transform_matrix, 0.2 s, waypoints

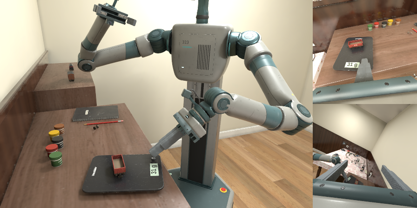R 500 -217 449, 72 69 -8, 68 -66 32, 128. L 721 51 44, 49 -62 -61, -78 -63 1, 0. Camera 1275 323 436, -85 -40 -35, -43 90 0
right matrix: -0.172 0.675 0.717 0.500 0.280 -0.665 0.693 -0.217 0.945 0.320 -0.075 0.449; gripper: 0.128
left matrix: 0.392 -0.777 0.493 0.721 -0.474 -0.629 -0.616 0.051 0.789 0.008 -0.615 0.044; gripper: 0.000

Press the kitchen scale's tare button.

right matrix: -0.172 0.675 0.718 0.500 0.281 -0.665 0.692 -0.217 0.944 0.321 -0.075 0.449
left matrix: 0.392 -0.777 0.493 0.722 -0.474 -0.629 -0.616 0.051 0.789 0.008 -0.615 0.040
